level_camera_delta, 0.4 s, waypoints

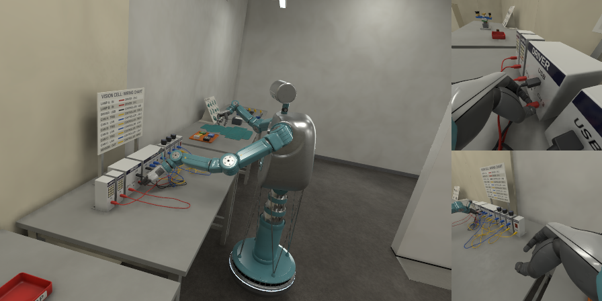R 36 462 2056, 8 74 -66, -99 0 -12, 16, tips 15 25 124, 15 69 125, 7 43 74. L -343 651 1269, -67 70 25, 21 -14 97, 0, tips 15 -37 123, 16 -57 124, 7 -45 63. Base. Camera 694, 5 31 95, 99 -14 0

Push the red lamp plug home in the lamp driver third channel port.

R500500500500500500501t500500500i500500500m500500500 L499500502t504469484i506530484m500500500
